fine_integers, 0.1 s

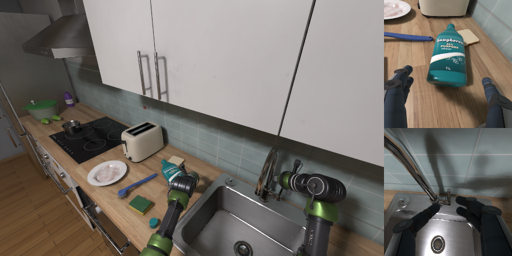R 613 -468 1117, 58 -40 -71, -57 -82 -1, 30, tips 0 -24 146, 12 23 146, -12 23 146. L 815 -40 988, 69 29 -67, 43 -90 5, 126, tips 0 75 145, 12 -74 147, -12 -74 147. Camera 126 -13 1667, 88 -10 -47, -12 -99 0
61310,-46806,111720,25836,-8180,10739,2973,0,-2402,14573,1151,2281,14638,-1152,2281,14638,81464,-4028,98789,-26782,-6330,-12144,12610,0,7518,14543,1152,-7408,14653,-1151,-7408,14653

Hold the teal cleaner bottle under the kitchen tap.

61291,-46803,111743,25836,-8179,10738,3025,0,-2427,14579,1152,2311,14646,-1151,2311,14646,82039,-3740,98232,-26783,-6328,-12147,12330,0,7018,14543,1151,-6908,14653,-1151,-6908,14653
